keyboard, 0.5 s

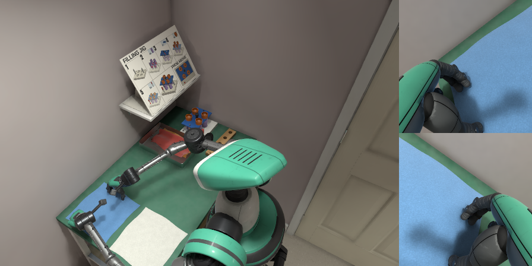R -399 1257 832, -5 100 -8, -85 -1 52, 58, tips 15 10 124, 24 84 125, 6 83 125, -10 40 66, -22 39 59. L -505 1254 673, 5 100 9, 81 1 -58, 58, tips 15 -10 125, 23 -83 126, 6 -83 125, -10 -40 66, -22 -39 60. Base. Camera 1273, 1 70 71, 100 -1 0

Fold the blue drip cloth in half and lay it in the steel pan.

R> d1 f4 x1 thumb 0 1 0 index 0 -2 0 L> f4 x1 thumb 0 -2 0 index 0 2 0 middle 0 1 0
